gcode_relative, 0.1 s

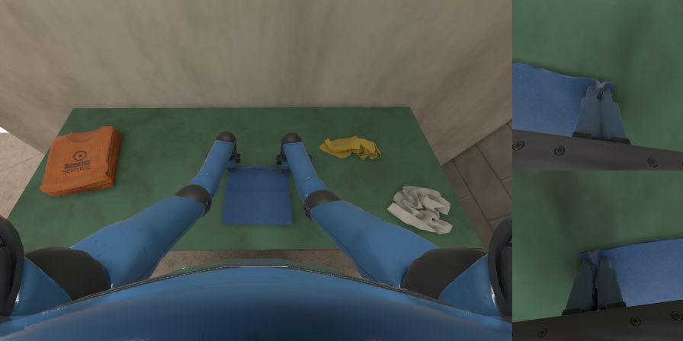R 591 -136 836, 0 0 -100, -100 -1 0, 9. L 599 115 836, 1 0 -100, 100 1 1, 5. Base. Head 0 60. Camera 96 0 1699, 50 0 -87, 0 -100 0

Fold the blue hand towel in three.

T1 G91 G1 X0.0 Y0.0 Z0.0 A0.0 B0.0 C0.0 S4.9
T2 G91 G1 X0.0 Y0.0 Z0.0 A0.0 B0.0 C0.0 S4.2
